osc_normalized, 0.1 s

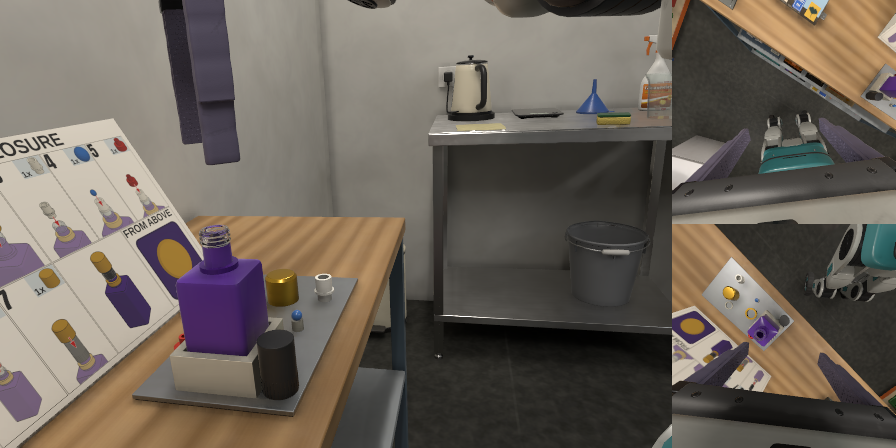R 318 -408 273, 0 0 -100, 6 100 0, 128. L 305 13 383, 0 0 -100, 0 -100 0, 128. Base. Camera 407 30 326, -40 -86 -30, -90 44 -6

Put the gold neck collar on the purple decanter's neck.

[-0.008, -0.015, -0.003, 0.003, 0.004, -0.036, -1.00, 0.000, 0.000, 0.000, 0.000, 0.000, 0.000, -1.00, 0.000, 0.000, 0.000]
